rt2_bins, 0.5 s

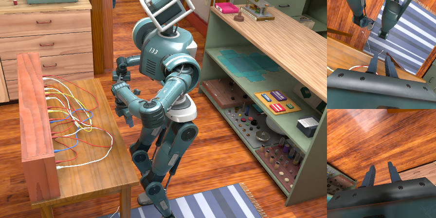R 138 -457 776, -5 -28 -96, 98 -20 1, 36. L 256 155 965, -23 -6 -97, -23 97 0, 21. Base. Camera 618 1392 1979, -32 -75 -58, -94 35 7

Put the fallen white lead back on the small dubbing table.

0 95 143 53 137 127 57 172 128 128 128 128 128 128 207 128 128 128
